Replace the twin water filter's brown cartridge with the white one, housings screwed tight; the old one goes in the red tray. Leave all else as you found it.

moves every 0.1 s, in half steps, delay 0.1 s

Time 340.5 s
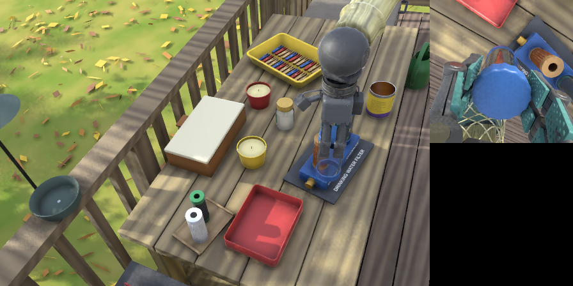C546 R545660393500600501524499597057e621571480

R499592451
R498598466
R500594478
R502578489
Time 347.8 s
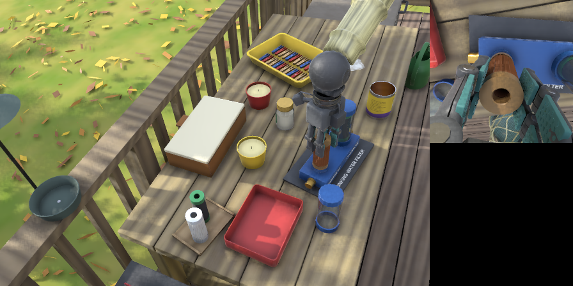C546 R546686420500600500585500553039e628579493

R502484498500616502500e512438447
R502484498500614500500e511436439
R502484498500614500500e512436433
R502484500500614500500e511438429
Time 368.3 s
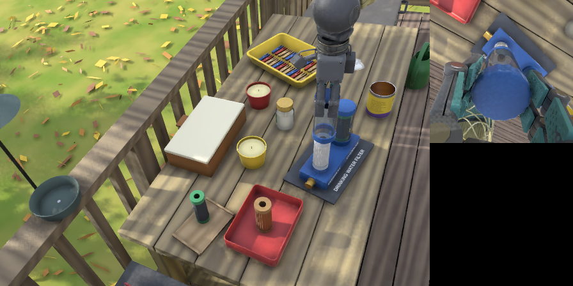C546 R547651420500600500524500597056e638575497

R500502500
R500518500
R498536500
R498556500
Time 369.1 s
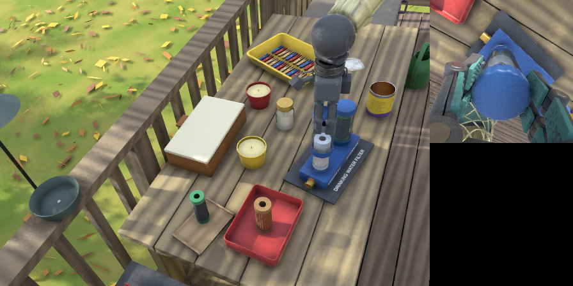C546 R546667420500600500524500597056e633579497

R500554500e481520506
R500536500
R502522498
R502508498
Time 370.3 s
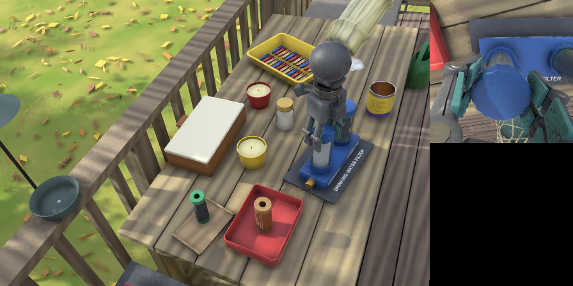C546 R546680420500600500589500546056e631573490

R502506498500616500500
R502506498500616500500
R502506498500616500500e503438420
R502506498502616500500
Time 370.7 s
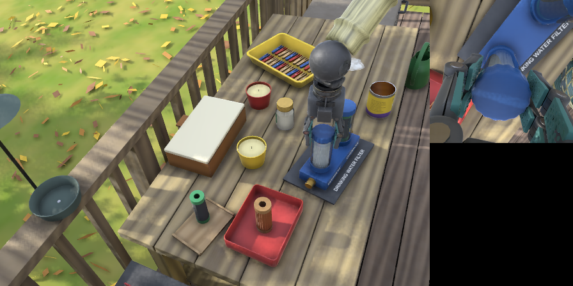C546 R547681420500600499593500463056e632561477

R502506498502618500500e500442404
R502506498502618500500
R502506498502616500500
R502504498502616500500e496458389
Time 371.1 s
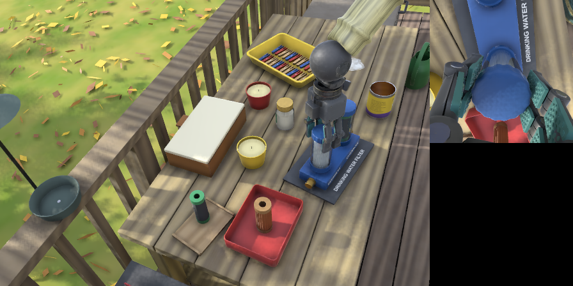C546 R547681420499600499533499406056e633549458

R502504500502616498500
R502504500502616498500
R502504500504618497500
R502504500504618497500e488484382
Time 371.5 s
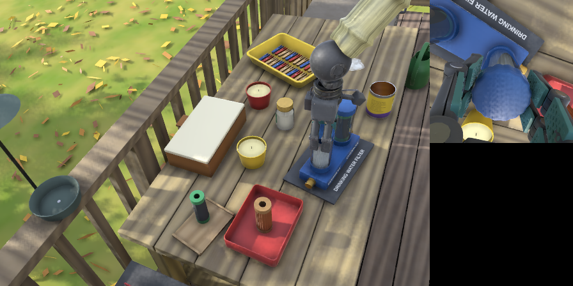C546 R546681420499600498450498413056e633541437

R502504500504616497500
R502504500504616497500
R502504500504618497500
R502502500504618497500
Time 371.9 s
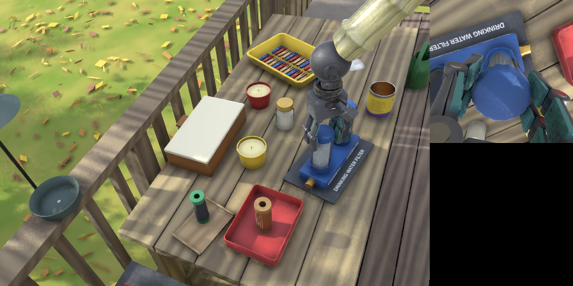C546 R546681420499600498402498481056e632538414

R502502500504616497500e482516383
R502502500501616496500
R502502500502616498500
R502502500502614498500
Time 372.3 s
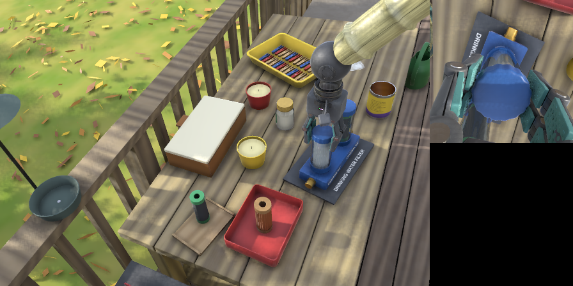C546 R546681420498600499421499562056e629540391

R502502500502608498500e481540400
R502502500502596498500e487526441
R502502500502578498500e494512477
R502502500500542498500
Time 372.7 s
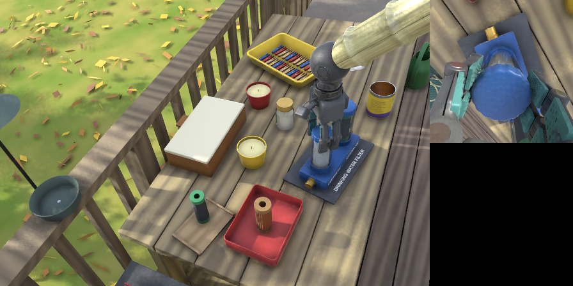C546 R546681420499600500485500599056e626546373

hold
hold
R502502500500502498517
hold
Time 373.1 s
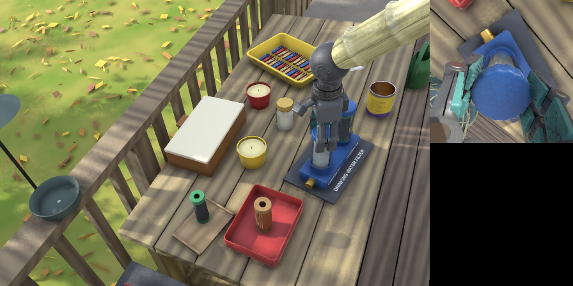C546 R546681420499600500496500600056e626547372

hold
hold
R500498500500496500500
R500500500500460500500
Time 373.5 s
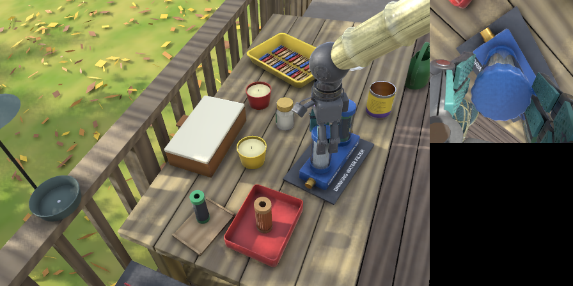C546 R546682420500600500496500600073e625547372

R500500500500416500500
R502498500500392500500
R502498500500386500500e516470607
R500498500500386500500
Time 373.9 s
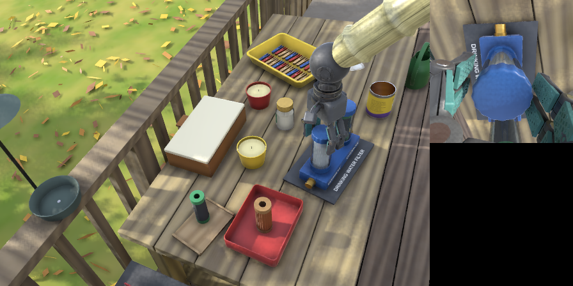C546 R547681420500600500439500579073e628543384

R498500500498386500500
R500500498500386498500
R500500500500386498500e510496610
R500498500500386500500
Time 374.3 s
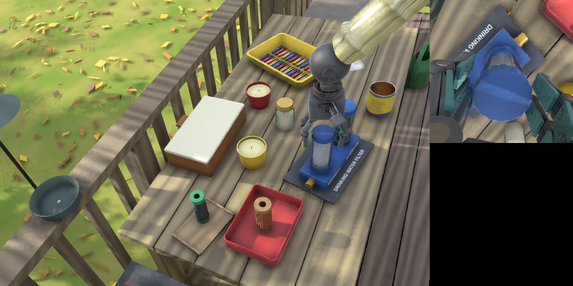C546 R547681420500600500400500505073e630539407

R500500500498386500500
R500500498500386500500e504514611
R500500498500386500500
R500500500500386498500
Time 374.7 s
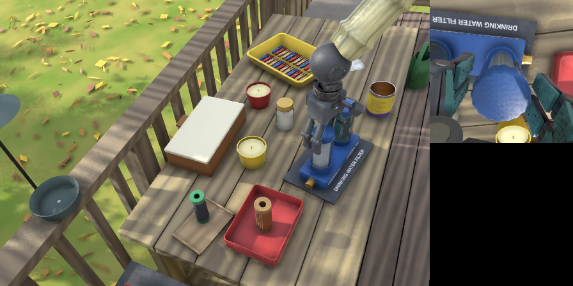C546 R546681420500600500431500428073e632540430

R500500500500386498500
R500500500500386500500e501540606
R502500500498386500500
R502500500500388500500
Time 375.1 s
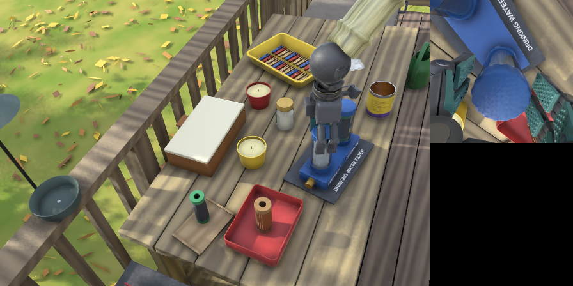C546 R547681420500600500510500400073e633547453

R500500498500386500500e495554593
R500500498500386498500
R500500502500386498500e493564585
R500500500500386500500
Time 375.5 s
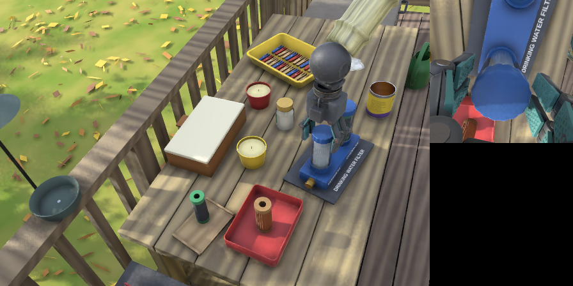C546 R547681420500600500581500442073e632558473

R500498498500386500500e492562569
R500498498500386500500
R500500498500386500500
R502502498500388500500e493558548
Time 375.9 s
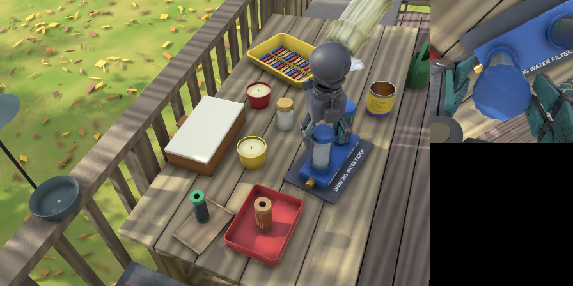C546 R546681420500600500597500524073e631571488

R502500498500390500500
R500500500500392498500
R500498500500390498460e492546532
R500500498500418500460
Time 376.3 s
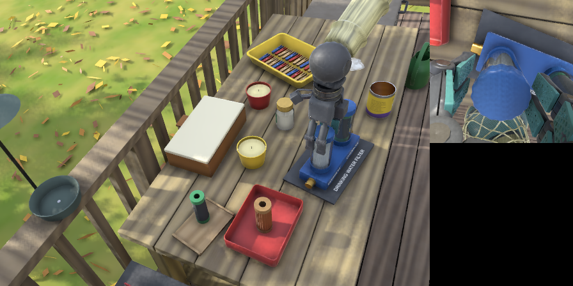C546 R546681420500600500549500587072e629582497

R500500500500462500460
R502500500500492500460
R502500500500502500490
R502502500500530500490
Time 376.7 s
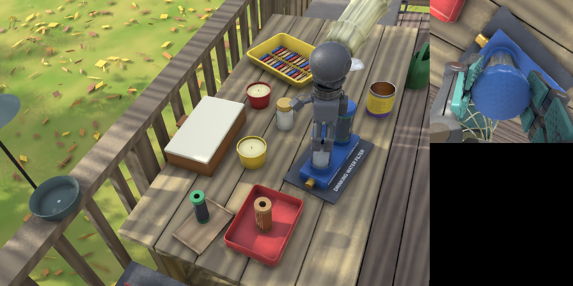C546 R546681420500600500523500597056e629587500

R502502500500574500490e505474483
R500502498500602500500
R500502498500610500500e506454466
R502502498500612500500
